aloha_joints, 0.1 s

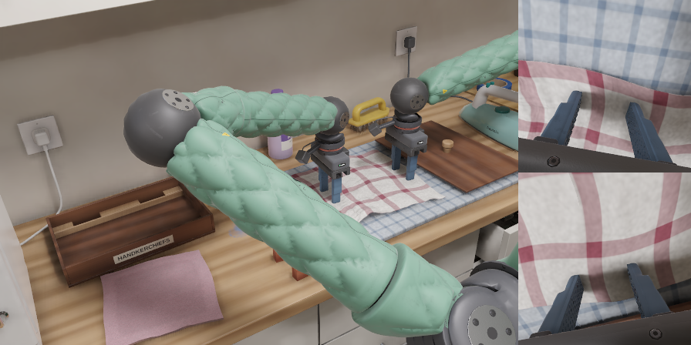R joints 126 41 -116 125 -68 75 -9, 593 -111 28, 0 0 -100, 100 -10 0, 50. L joints -47 144 55 122 116 -69 -25, 615 105 28, 0 0 -100, 100 -10 0, 50. Torso joints 444. Base. Camera -259 714 723, 78 -37 -51, -47 -88 -7
[-0.821, 2.510, 0.969, 2.135, 2.029, -1.198, -0.435, 0.45, 2.205, 0.716, -2.018, 2.184, -1.188, 1.310, -0.164, 0.45, 0.444, 0.000, 0.000, 0.000]

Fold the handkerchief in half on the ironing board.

[-0.825, 2.513, 0.968, 2.128, 2.030, -1.198, -0.439, 0.36, 2.201, 0.716, -2.018, 2.178, -1.188, 1.311, -0.169, 0.36, 0.443, 0.000, 0.000, 0.000]
